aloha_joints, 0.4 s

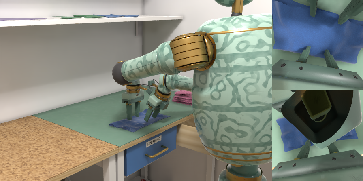R joints 52 6 -70 99 57 -114 98, 470 42 831, 45 9 -89, 22 -98 1, 51. L joints 78 10 -85 59 102 -97 -87, 569 65 815, -1 0 -100, -22 97 0, 48. Torso joints 304. Base. Camera -604 985 1312, 76 -61 -24, -62 -78 0
[1.368, 0.169, -1.489, 1.036, 1.783, -1.697, -1.523, 0.44, 0.903, 0.111, -1.228, 1.721, 0.996, -1.988, 1.717, 0.47, 0.304, 0.000, 0.000, 0.000]

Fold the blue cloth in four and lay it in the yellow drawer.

[1.364, 0.161, -1.487, 1.015, 1.778, -1.690, -1.538, 0.44, 0.903, 0.111, -1.228, 1.720, 0.996, -1.987, 1.716, 0.47, 0.304, 0.000, 0.000, 0.000]
